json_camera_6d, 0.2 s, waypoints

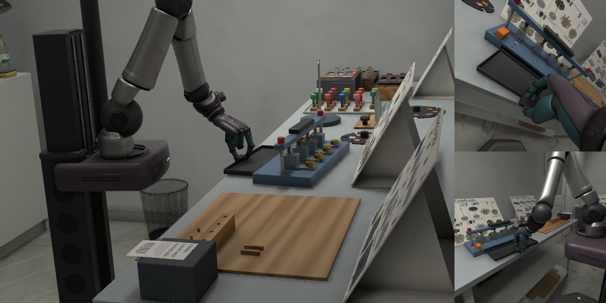R 42 11 2113, 14 97 21, 88 -2 -47, 17, tips 15 30 124, 24 62 126, 6 62 125, -10 42 56, -22 42 51. Base. Camera 568, -6 -97 -25
{"arm": {"position": [0.042, 0.011, 2.113], "rotation": [0.453, -0.253, 0.855, 0.881, -0.019, -0.473], "gripper": 0.017, "thumb": [0.015, 0.030, 0.124], "index": [0.024, 0.062, 0.126], "middle": [0.006, 0.062, 0.125], "ring": [-0.010, 0.042, 0.056], "little": [-0.022, 0.042, 0.051]}, "base": [0.000, 0.000, 0.000]}

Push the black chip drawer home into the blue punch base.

{"arm": {"position": [0.043, 0.009, 2.112], "rotation": [0.468, -0.250, 0.848, 0.872, -0.025, -0.488], "gripper": 0.002, "thumb": [0.018, 0.057, 0.113], "index": [0.021, 0.046, 0.120], "middle": [0.005, 0.049, 0.118], "ring": [-0.010, 0.042, 0.056], "little": [-0.021, 0.041, 0.052]}, "base": [0.000, 0.000, 0.000]}
